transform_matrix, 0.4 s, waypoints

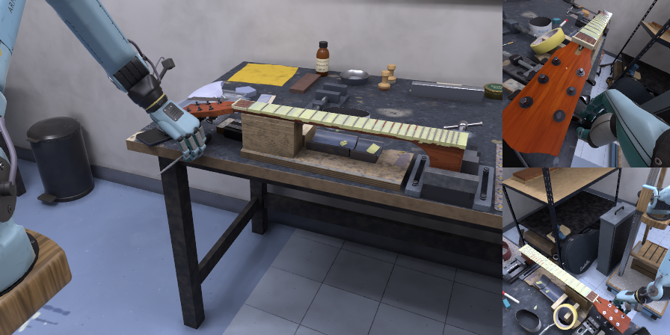R 853 43 16, 28 6 -96, -8 -99 -8, 18, tips 16 30 125, 21 62 125, 4 63 126, -12 62 122, -28 64 110. Camera 8 -535 542, 78 38 -50, 42 -91 -3
matrix: 0.957 -0.079 0.278 0.853 -0.098 -0.994 0.057 0.043 0.272 -0.082 -0.959 0.016; gripper: 0.018; thumb: 0.016 0.030 0.125; index: 0.021 0.062 0.125; middle: 0.004 0.063 0.126; ring: -0.012 0.062 0.122; little: -0.028 0.064 0.110

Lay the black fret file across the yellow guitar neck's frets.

matrix: 0.957 -0.079 0.278 0.852 -0.098 -0.994 0.057 0.043 0.272 -0.082 -0.959 0.017; gripper: 0.001; thumb: 0.019 0.059 0.112; index: 0.020 0.047 0.119; middle: 0.004 0.054 0.121; ring: -0.012 0.059 0.122; little: -0.028 0.062 0.110
